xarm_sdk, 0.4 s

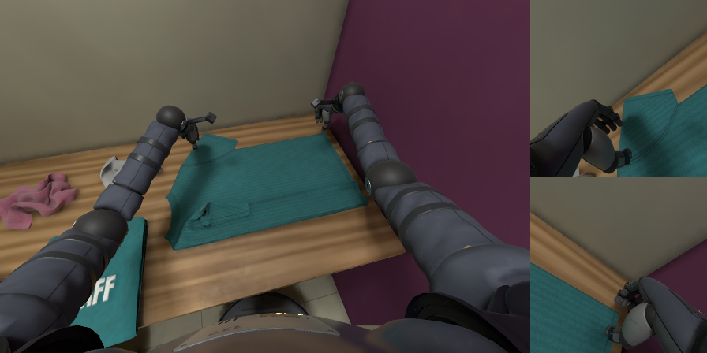R 760 -283 103, -1 0 -100, 100 10 -1, 41, tips 15 19 125, 21 75 125, 4 75 125, -13 75 122, -28 76 109. L 695 208 103, 0 0 -100, -99 -14 0, 41, tips 15 -19 124, 21 -74 125, 4 -75 126, -13 -75 121, -27 -77 109. Base. Head -5 54. Camera 123 -6 663, 58 -5 -81, -8 -100 0
right.set_servo_cartesian([759.9, -283.0, 102.5, -179.7, 0.2, 95.6])
right.set_gripper_position(360)
right.move_thumb(15.0, 19.1, 124.5)
right.move_index(21.0, 74.5, 125.2)
right.move_middle(3.9, 74.9, 125.2)
right.move_ring(-12.6, 74.5, 121.6)
right.move_little(-27.7, 76.4, 109.1)
left.set_servo_cartesian([695.4, 208.4, 102.7, 179.9, 0.2, -82.1])
left.set_gripper_position(359)
left.move_thumb(15.3, -19.0, 124.1)
left.move_index(21.0, -74.4, 125.4)
left.move_middle(3.9, -74.7, 125.6)
left.move_ring(-12.5, -74.9, 121.5)
left.move_little(-27.1, -77.0, 109.1)
base.move(0.0, 0.0, 0.0)
head.move(-4.5, 54.5)

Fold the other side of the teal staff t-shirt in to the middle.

right.set_servo_cartesian([760.2, -283.2, 78.2, -179.7, 0.2, 95.6])
right.set_gripper_position(357)
right.move_thumb(15.0, 18.9, 124.7)
right.move_index(21.3, 75.1, 125.9)
right.move_middle(4.2, 75.0, 125.6)
right.move_ring(-13.3, 73.8, 122.1)
right.move_little(-27.6, 76.5, 109.1)
left.set_servo_cartesian([695.7, 208.6, 78.4, 180.0, 0.2, -82.1])
left.move_thumb(15.3, -19.2, 124.1)
left.move_index(21.0, -74.2, 125.3)
left.move_middle(3.9, -74.6, 125.6)
left.move_ring(-12.5, -74.9, 121.4)
left.move_little(-27.0, -77.1, 109.0)
